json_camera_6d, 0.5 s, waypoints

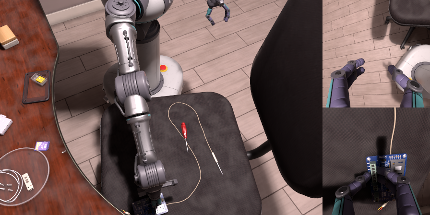R -21 270 821, 2 61 79, 32 75 -58, 8, tips 0 -14 95, 8 6 96, -8 6 96. L 209 -314 997, 30 73 61, -95 30 10, 35, tips 0 23 96, 8 -23 97, -8 -23 97. Camera 1344, 0 -53 -85
{"right": {"position": [-0.021, 0.270, 0.821], "rotation": [0.946, -0.269, 0.181, 0.323, 0.748, -0.580], "gripper": 0.008, "thumb": [0.000, -0.014, 0.095], "index": [0.008, 0.006, 0.096], "middle": [-0.008, 0.006, 0.096]}, "left": {"position": [0.209, -0.314, 0.997], "rotation": [0.111, 0.607, -0.787, -0.947, 0.305, 0.102], "gripper": 0.035, "thumb": [0.000, 0.023, 0.096], "index": [0.008, -0.023, 0.097], "middle": [-0.008, -0.023, 0.097]}}

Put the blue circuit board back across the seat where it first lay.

{"right": {"position": [-0.021, 0.270, 0.821], "rotation": [0.946, -0.269, 0.181, 0.323, 0.748, -0.580], "gripper": 0.027, "thumb": [0.000, -0.020, 0.097], "index": [0.008, 0.019, 0.097], "middle": [-0.008, 0.019, 0.097]}, "left": {"position": [0.210, -0.314, 0.997], "rotation": [0.111, 0.608, -0.787, -0.947, 0.305, 0.102], "gripper": 0.035, "thumb": [0.000, 0.023, 0.096], "index": [0.008, -0.022, 0.097], "middle": [-0.008, -0.022, 0.097]}}
